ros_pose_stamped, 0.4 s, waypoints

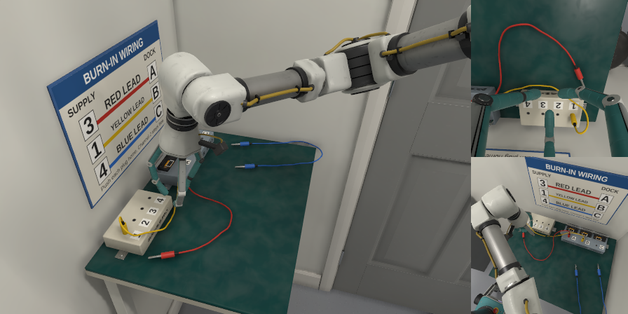R 609 -216 136, 20 -3 -98, 47 88 7, 31, tips 0 -22 200, 19 11 200, -19 11 200. Base. Camera 319 288 669, 22 -76 -60, -96 -28 0
pose: {position: {x: 0.6087, y: -0.2164, z: 0.1356}, orientation: {x: 0.243, y: 0.965, z: 0.012, w: 0.101}}
gripper: {position: 0.0311}
thumb: {thumb_x: 0.0000, thumb_y: -0.0219, thumb_z: 0.1997}
index: {index_x: 0.0189, index_y: 0.0107, index_z: 0.1996}
middle: {middle_x: -0.0193, middle_y: 0.0112, middle_z: 0.1999}
base: {forward: 0.0000, left: 0.0000, turn_left: 0.000}

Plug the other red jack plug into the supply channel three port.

pose: {position: {x: 0.6065, y: -0.1606, z: 0.1049}, orientation: {x: -0.156, y: 0.988, z: -0.002, w: 0.017}}
gripper: {position: 0.0314}
thumb: {thumb_x: 0.0000, thumb_y: -0.0221, thumb_z: 0.1997}
index: {index_x: 0.0194, index_y: 0.0108, index_z: 0.1998}
middle: {middle_x: -0.0194, middle_y: 0.0113, middle_z: 0.1998}
base: {forward: -0.0001, left: 0.0000, turn_left: 0.000}
